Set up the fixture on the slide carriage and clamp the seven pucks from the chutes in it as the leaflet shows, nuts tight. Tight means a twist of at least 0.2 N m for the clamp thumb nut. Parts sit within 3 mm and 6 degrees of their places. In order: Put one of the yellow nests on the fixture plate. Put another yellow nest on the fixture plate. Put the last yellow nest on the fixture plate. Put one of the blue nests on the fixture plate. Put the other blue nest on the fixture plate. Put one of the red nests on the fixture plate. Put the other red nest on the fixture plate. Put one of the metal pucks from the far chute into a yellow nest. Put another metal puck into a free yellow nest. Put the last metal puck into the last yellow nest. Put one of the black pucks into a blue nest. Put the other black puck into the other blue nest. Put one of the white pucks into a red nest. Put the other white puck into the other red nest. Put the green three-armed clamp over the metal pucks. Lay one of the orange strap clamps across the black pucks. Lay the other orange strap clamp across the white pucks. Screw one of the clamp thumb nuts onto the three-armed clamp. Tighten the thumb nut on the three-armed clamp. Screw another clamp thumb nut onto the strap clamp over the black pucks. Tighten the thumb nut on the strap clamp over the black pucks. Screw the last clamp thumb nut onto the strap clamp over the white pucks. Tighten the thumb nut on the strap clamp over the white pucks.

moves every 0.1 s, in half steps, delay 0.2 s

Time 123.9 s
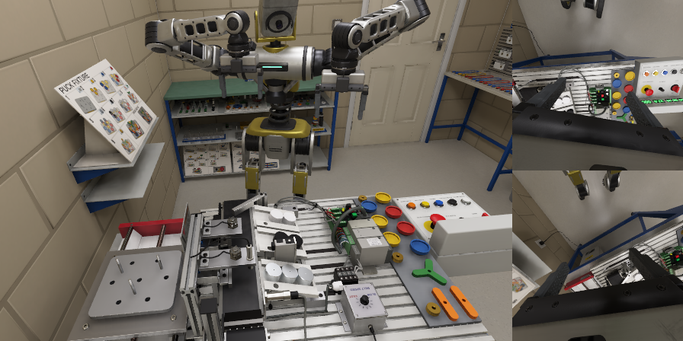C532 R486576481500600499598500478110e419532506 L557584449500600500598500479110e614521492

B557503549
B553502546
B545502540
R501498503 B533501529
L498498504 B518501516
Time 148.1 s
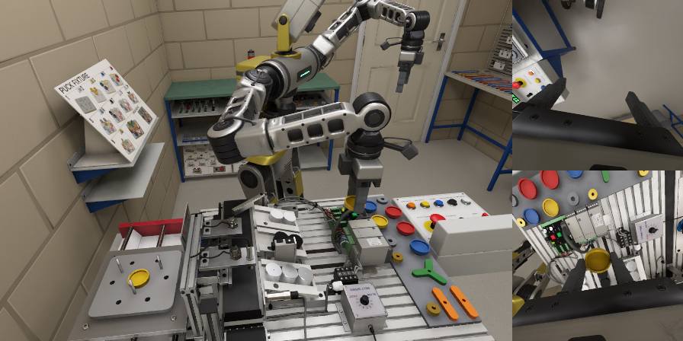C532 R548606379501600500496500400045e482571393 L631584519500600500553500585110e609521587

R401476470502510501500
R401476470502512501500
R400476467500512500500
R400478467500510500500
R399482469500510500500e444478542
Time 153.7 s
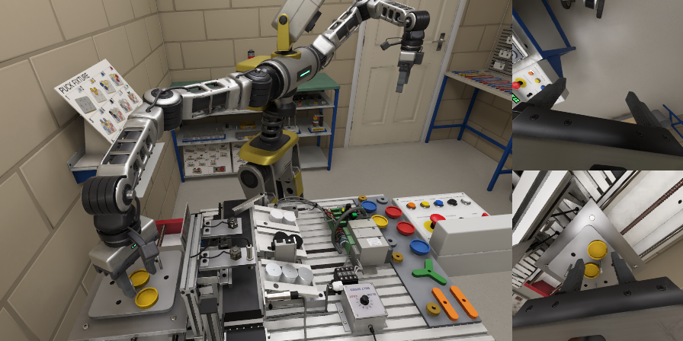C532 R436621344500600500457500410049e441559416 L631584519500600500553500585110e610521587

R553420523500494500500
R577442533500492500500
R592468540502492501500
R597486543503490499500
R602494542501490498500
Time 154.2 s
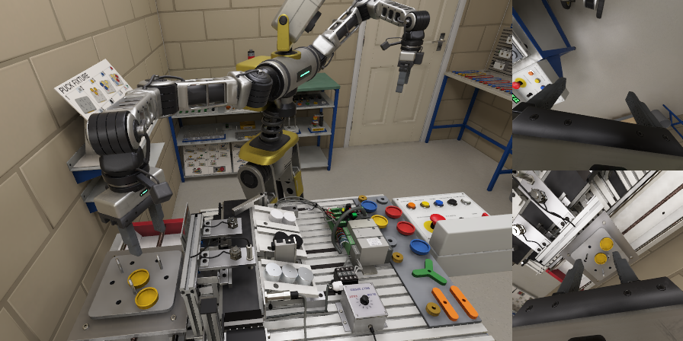C532 R447598349500600499461499408054e438553420 L631584519500600500553500585110e609521587

R601494544501490498500e501504498
R601496544501490498500e504512491
R603498543503490499500
R603502541503490499500
R603506539501490498500
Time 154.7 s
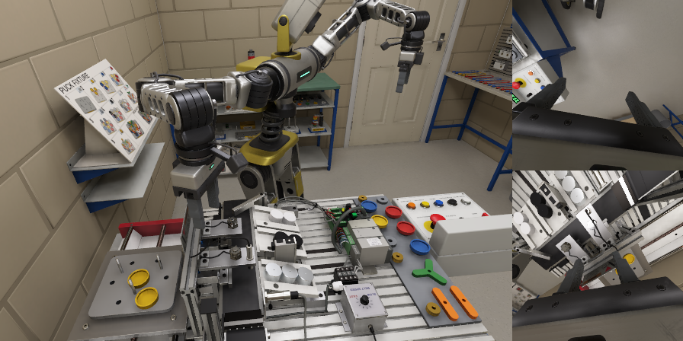C532 R474595360500600499470499405054e437554421 L631584519500600500553500585110e609521587

R602508538501490498500
R602512536501488498500
R602516534500488500500
R602520532500490500500
R601522529501490498500
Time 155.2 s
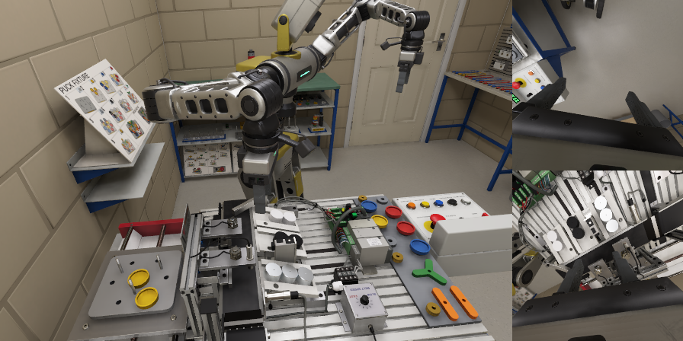C532 R502597371500600500479500402054e445556413 L631584519500600500553500585110e609521587

R601524531501490498500
R600524533500490500500
R598524536500490500500
R599522539500490500500
R597520543500490500500
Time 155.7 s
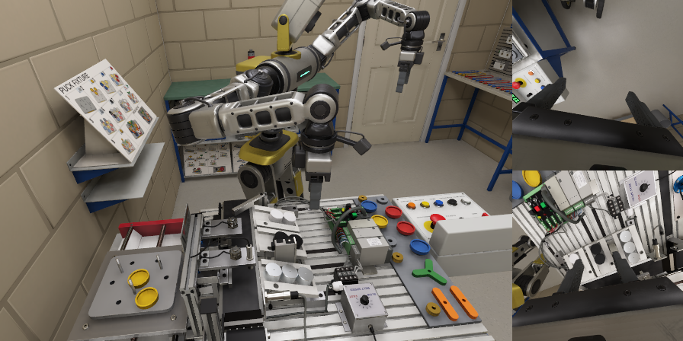C532 R530603380500600500489500401054e462564399 L631584519500600500553500585110e609521587

R595520546501490498500e586524479
R595520548501490498500
R593518552500490500500
R590520552500490500500
R587530551498490499500
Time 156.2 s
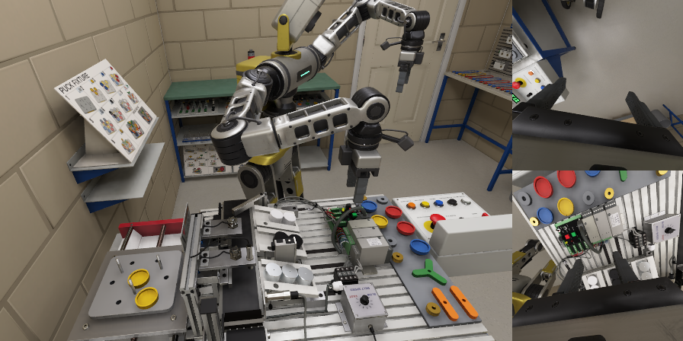C532 R556608392500600500498500400054e487572392 L631584519500600500553500585110e609521587

R580544550499490497500
R563566539501492498500
R545586526
R523590513500498500500
R506582505
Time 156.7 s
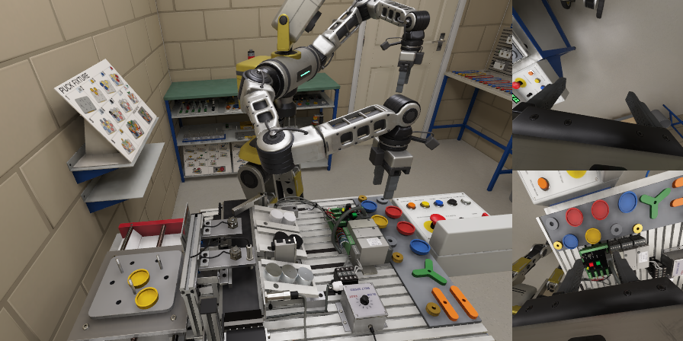C532 R578619405500600500507500400054e509580394 L631584519500600500553500585110e609521587

R500560500
R500536500
R500516500
hold
hold
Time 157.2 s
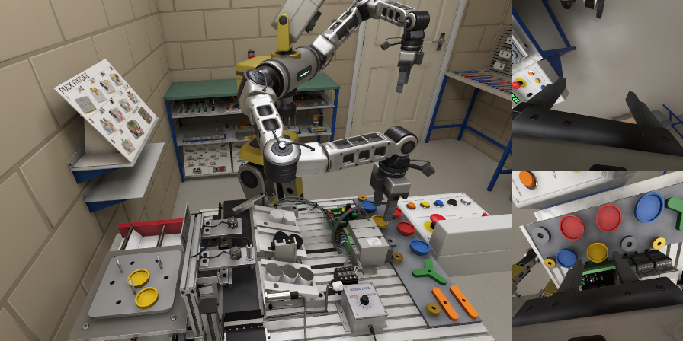C532 R582638407500600500508500400054e510587396 L631584519500600500553500585110e609521587

hold
R500500500
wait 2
R500510500
R500518500
R500528500
R500530500
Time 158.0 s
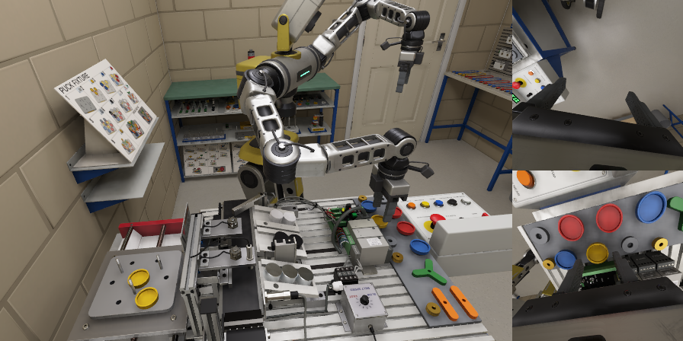C532 R582639407500600500508500400054e510587397 L631584519500600500553500585110e609521587

R500528500
R500520500
R500510500
R500504500
hold
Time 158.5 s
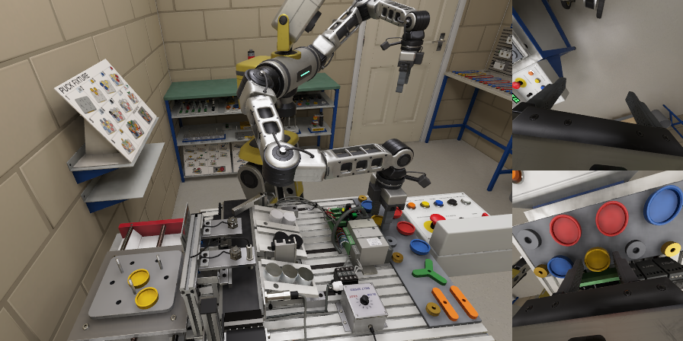C532 R581646407500600500508500400054e510590397 L631584519500600500553500585110e609521587

R500500500500500500482
hold
hold
hold
hold
hold
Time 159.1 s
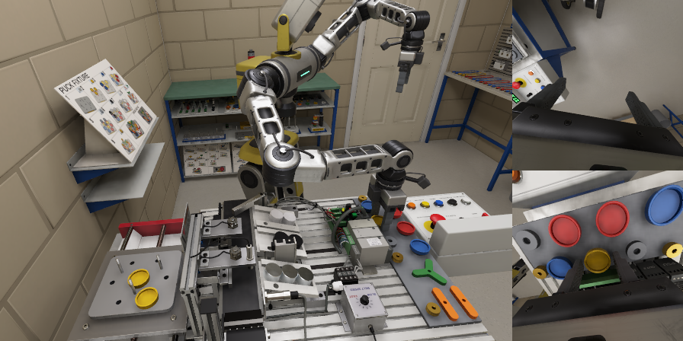C532 R582647407500600500508500400047e510590398 L631584519500600500553500585110e609521587

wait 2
R500488500
R500472500
R500446500
R500424500
R498406499
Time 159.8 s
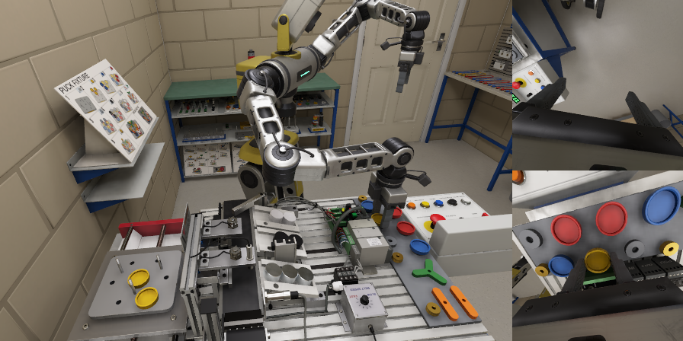C532 R582645407500600500508500400045e510589397 L631584519500600500553500585110e609521587

R491398496
R472404484500498500500
R452416470500494500500e460448483
R431440458500492500500e433448483
R417462451502492501500
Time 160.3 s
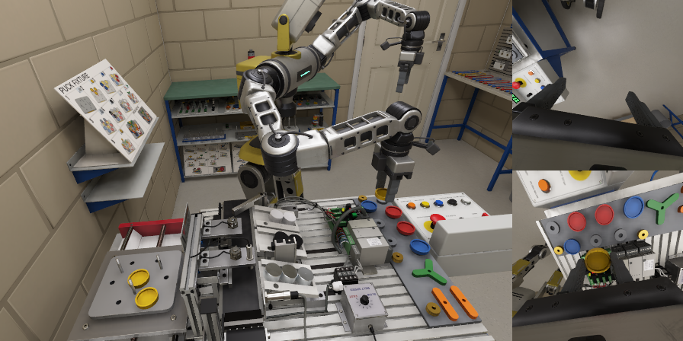C532 R579619405500600500509500400045e509580394 L631585519500600500553500585110e610521587

R410476448502492501500
R405482448499490502500
R405484449499490502500
R405482452500492500500
R404482456500492500500
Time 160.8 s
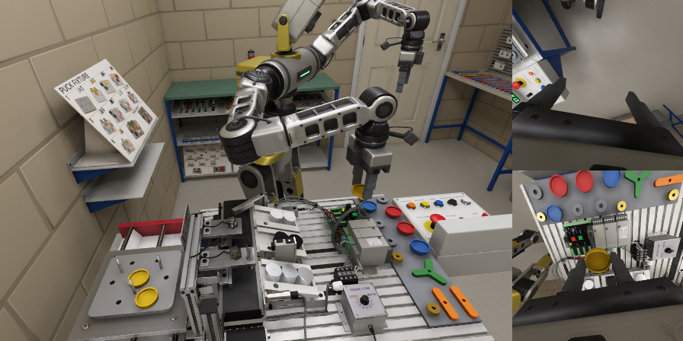C532 R556608392500600500517500401045e486571392 L631584519500600500553500585110e609521587

R402482459500490500500
R401482461499490502500
R399482465501492503500
R398482466502492501500
R398480468500490500500
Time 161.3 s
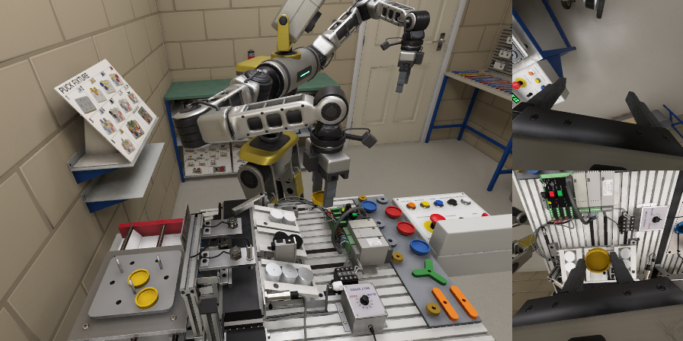C532 R530603380501600499526499403045e461564400 L631584519500600500553500585110e609521587

R397480470500490500500
R398482473499492502500
R398482473499492502500
R398482473500490500500
R397484470500490500500e468496538
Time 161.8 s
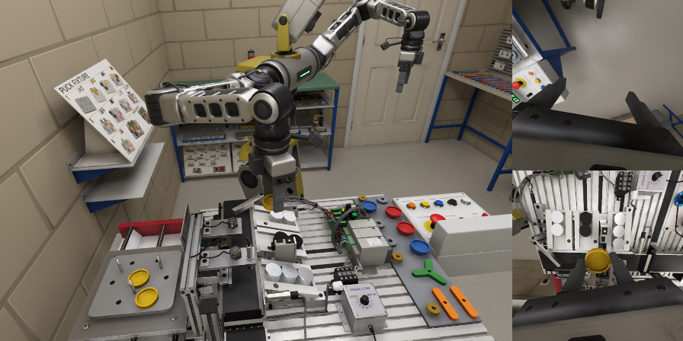C532 R501598372500600500534500406045e444556413 L631584519500600500553500585110e609521587

R398486468499490502500
R398490466499490502500
R398494464499492502500
R398498462500492500500
R399504460500490500500
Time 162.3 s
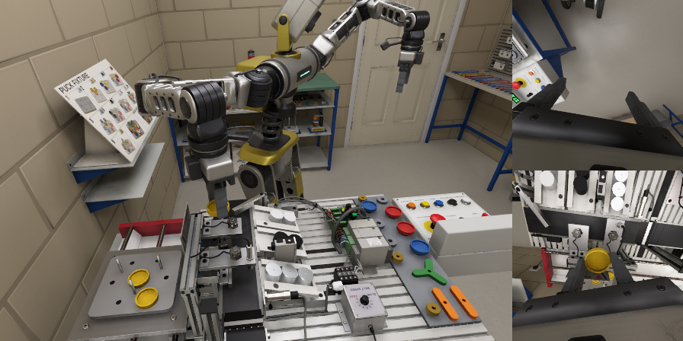C532 R473594363500600500542500409045e436554423 L631584519500600500553500585110e609521587

R402512459499490502500
R402520459499490502500e510508485
R404528460499490502500e514514480
R407538462499490502500
R415552464499492502500
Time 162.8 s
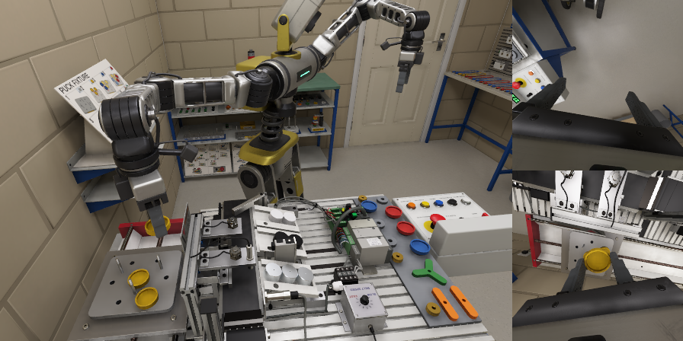C532 R445596353501600500550500413045e436554423 L631585519500600500553500585110e609521587

R425568466499492502500
R443584475499494502500
R464596483499496502500
R483594489
R496582494
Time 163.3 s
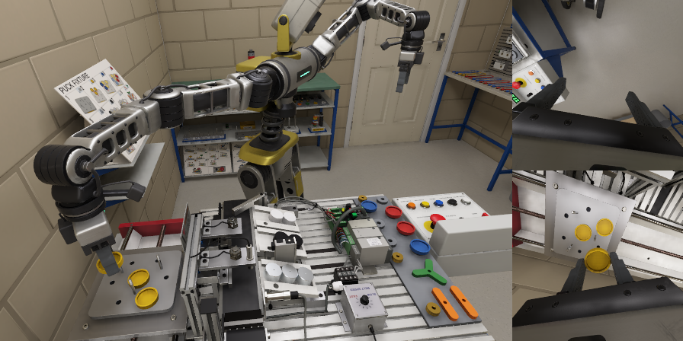C532 R425610345501600501556500417045e443559413 L631584519500600500553500585110e609521587

R501558498
R500534500
R500516500
hold
hold
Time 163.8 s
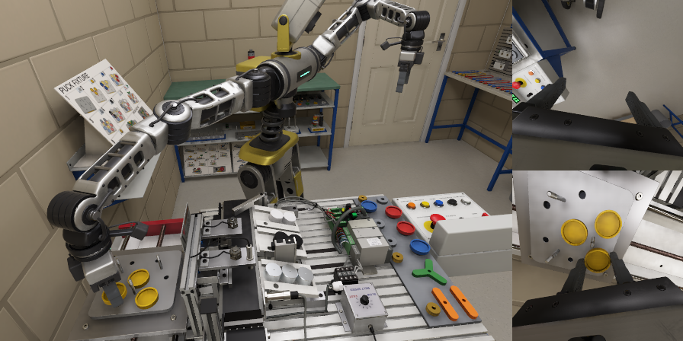C532 R421632343500600500557500418045e448566409 L631584519500600500553500585110e609521587

hold
hold
R500508500
R500516500
R500518500
R498516499
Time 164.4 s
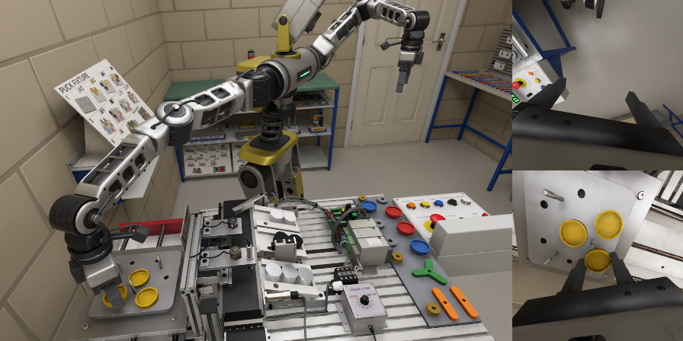C532 R421633343500600500557500418045e448566409 L631584519500600500553500585110e609521587

R498514499
R500512500
hold
hold
hold
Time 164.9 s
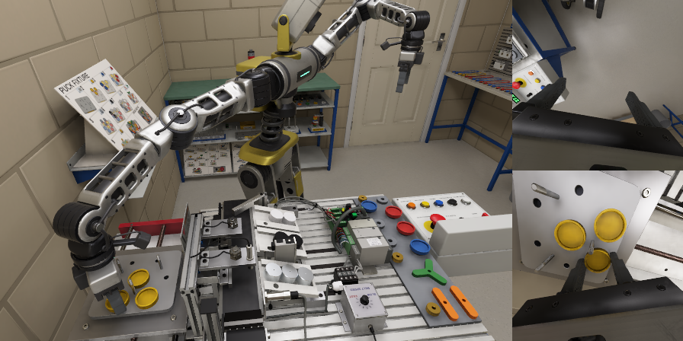C532 R421637343500600500557500418045e450568407 L631584519500600500553500585110e609521587

R500504500500500500510
R500504500500500500504
hold
hold
hold
hold
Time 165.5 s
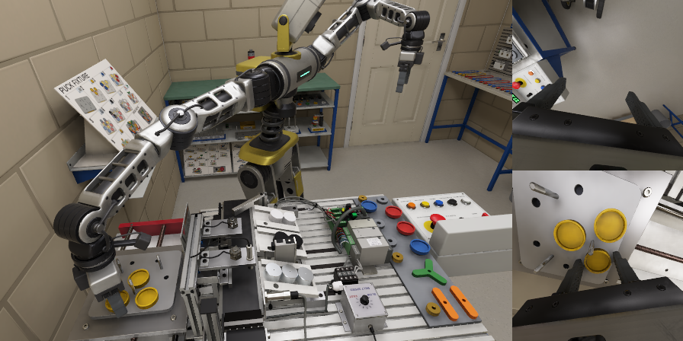C532 R421638343500600500557500418055e450568407 L631584519500600500553500585110e609521587

hold
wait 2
R500488500
R500472500
R499450502
R500432500
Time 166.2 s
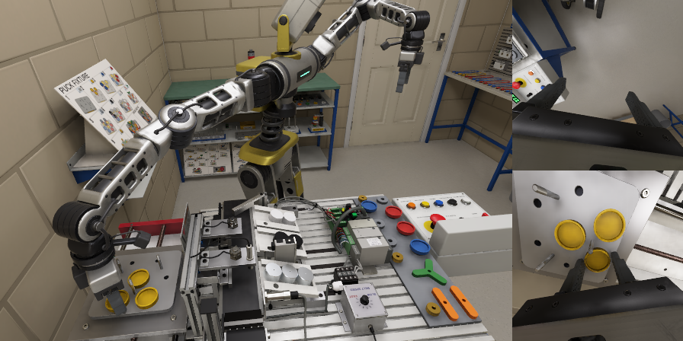C532 R421636343500600500557500418049e450568408 L631584519500600500553500585110e609521587

R502414501
R504400502500500500505e489474510
R522400506500504500500
R546410511500508500500
R570426516500512500500
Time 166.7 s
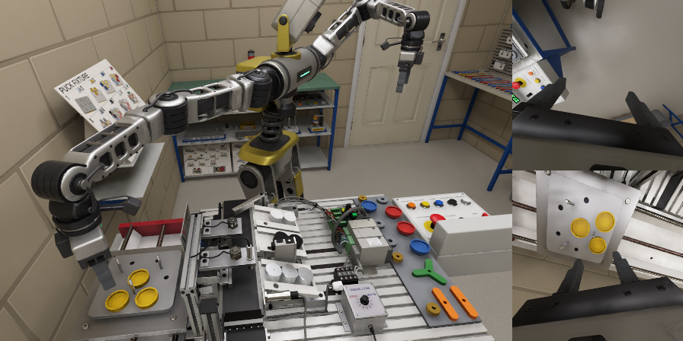C532 R422613343500600500556500417054e446561411 L631585519500600500553500585110e609521587

R591446519501516498500
R602462523501518498500
R606470525501518498500e488496516
R608478525501520498500e495502506
R610486524501520498500e502504496
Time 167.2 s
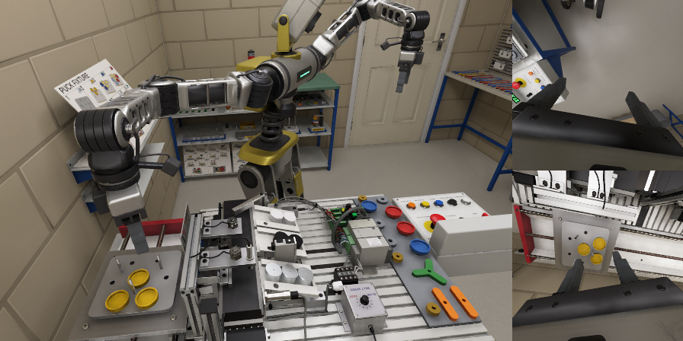C532 R444597348499600499545500411054e439554419 L631584519500600500553500585110e609521587

R612494525503518499500e509508486
R612498525503518499500
R612502525501518498500
R610504524501518498500
R609508524501518498500
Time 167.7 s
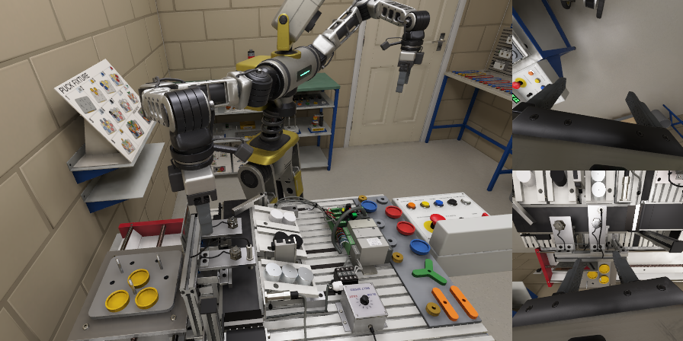C532 R474594355499600500528500404054e440555417 L631584519500600500553500585110e610521587

R609512524501518498500
R608514525501518498500
R606516525500518500500
R607520523500518500500
R607524523501518498500
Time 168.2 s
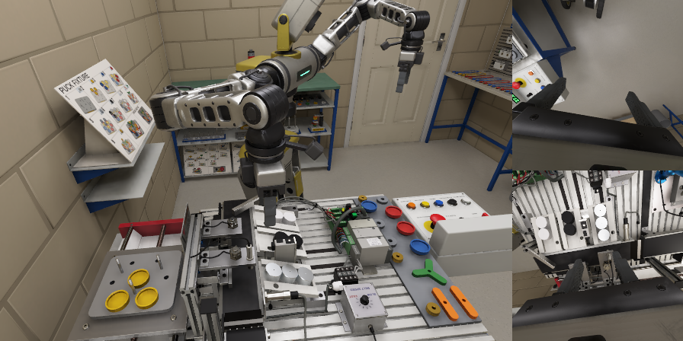C532 R500596361500600500513500401054e449558408 L631584519500600500553500585110e610521587

R604526524501518498500
R604524524500518500500
R607522523500518500500
R609522524498518499500
R606522525498518499500
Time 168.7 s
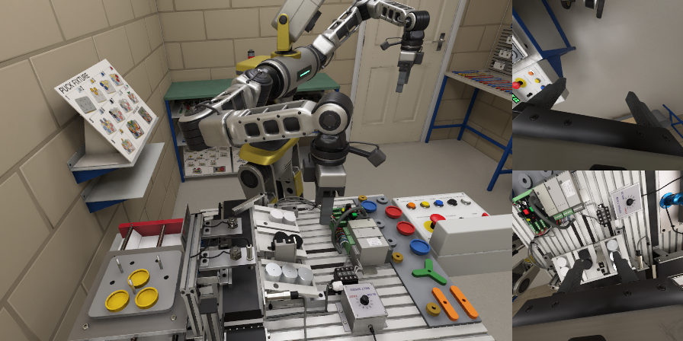C532 R532603368500600500494500400054e467565397 L631584519500600500553500585110e610521587

R606520525500518500500
R607518523501518498500
R607516523501518498500
R606514525498518499500
R606514525498518499500
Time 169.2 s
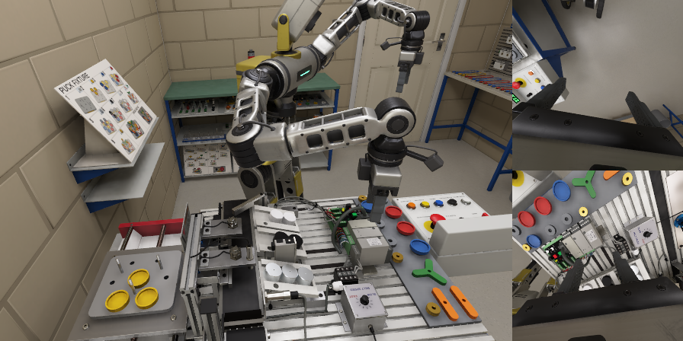C532 R562608374500600500477500403054e492573392 L631584519500600500553500585110e610521587

R605522522500518500500
R603534521500516500500
R586554519498514499500
R565578513498512499500
R537592507
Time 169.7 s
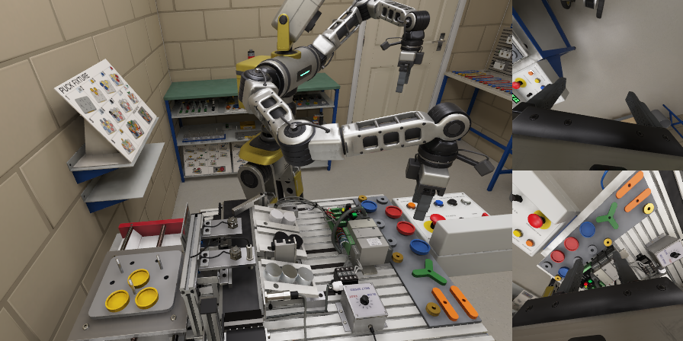C532 R591615381499600500461500408054e520576396 L631584519500600500553500585110e610521587

R514592502499502497500
R503574499
R501548498
R500522500
R498508499
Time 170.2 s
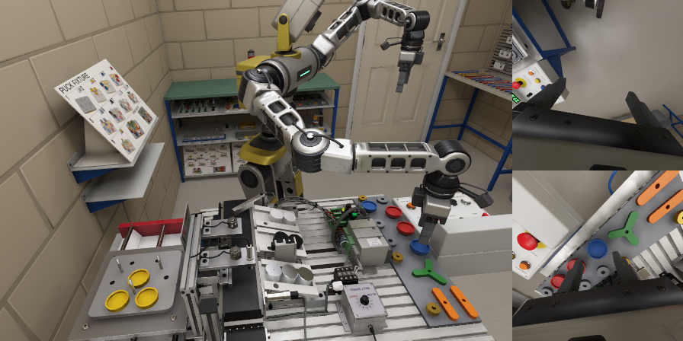C532 R598637382500600500457500410054e528583402 L631584519500600500553500585110e610521587

hold
hold
hold
R500508500
R499518502
R499528502
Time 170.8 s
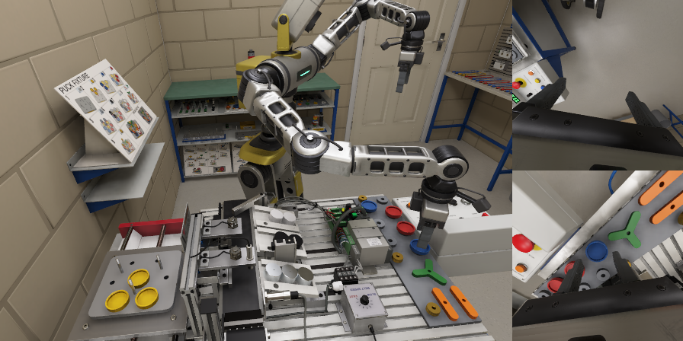C532 R598639382500600500457500410054e528585402 L631584519500600500553500585110e610521587

R500532500
R500528500
R500520500
R500510500
hold
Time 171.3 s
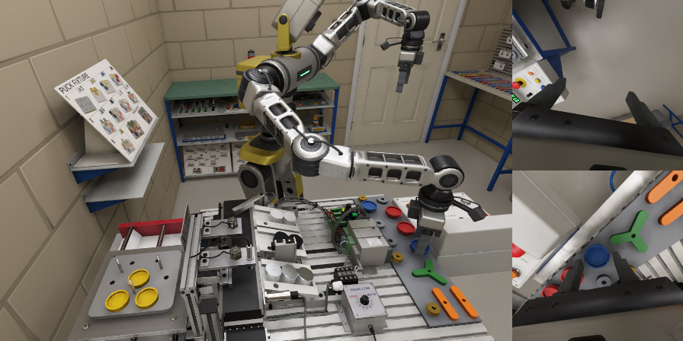C532 R597645382500600500457500410054e528587403 L631584519500600500553500585110e610521587

hold
R500500500500500500482
hold
hold
hold
hold
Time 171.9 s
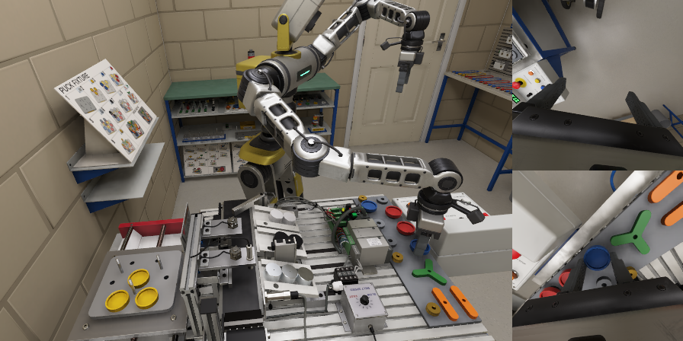C532 R597647382500600500457500410045e528588403 L631584519500600500553500585110e610521587

hold
R500488500
R500472500
R500448500
R500426500
R496408498502502501500
R487398498502506501500
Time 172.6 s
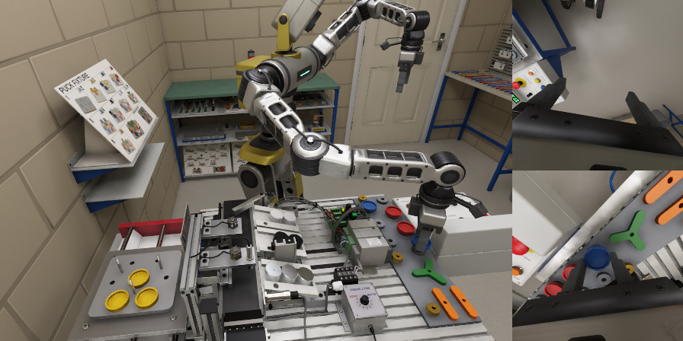C532 R597641382500600500457500410045e528586402 L631584519500600500553500585110e610521587

R467404495500516500500
R442418492500528500500
R419440488502538501500
R405462485502546501500e407476471
R397478483501550503500
